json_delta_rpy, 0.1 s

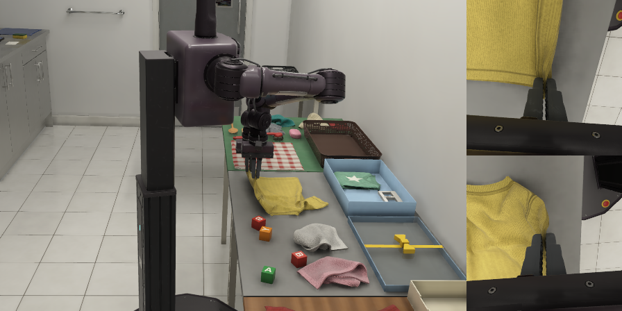R 244 -35 930, -1 0 -100, -97 25 1, 4. L 307 199 851, 0 0 -100, -97 26 0, 3. Base. Camera -427 -1701 1705, 31 88 -37, 95 -31 4

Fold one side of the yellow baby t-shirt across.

{"right": {"position": {"x": -4.9, "y": 0.8, "z": -3.0}, "grip": 0.05}, "left": {"position": {"x": -1.5, "y": 0.4, "z": -1.1}, "grip": 0.00}}
